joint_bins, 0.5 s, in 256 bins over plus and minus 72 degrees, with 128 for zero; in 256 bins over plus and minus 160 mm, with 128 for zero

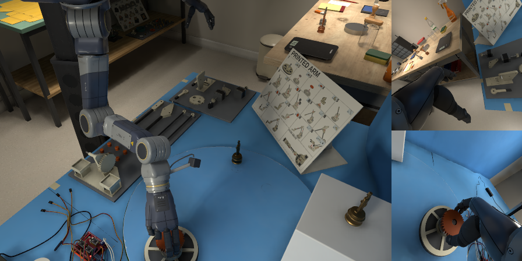R joints 81 22 -42 84 -9 -66 33, 368 -603 84, -1 -9 -100, 36 -93 8, 67, tips 15 7 125, 24 89 126, 6 89 125, -10 43 56, -22 42 50. L joints -4 91 100 127 -53 -102 -122, 317 392 252, 0 0 -100, -100 0 0, 96, tips 15 12 123, 21 -106 124, 4 -106 125, -13 -107 122, -28 -104 102. Torso joints 624. Base. Camera 500 -1022 816, -11 75 -65, 99 14 -1

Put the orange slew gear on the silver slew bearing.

128 128 128 128 128 129 128 139 128 128 128 128 128 128 128 128 128 128 128 128 128 128 128 128 128 128 128 128 128 128 255 128 128 128 128 128 128 128 128 128 128 128 128 128 128 128 128 128 128 128
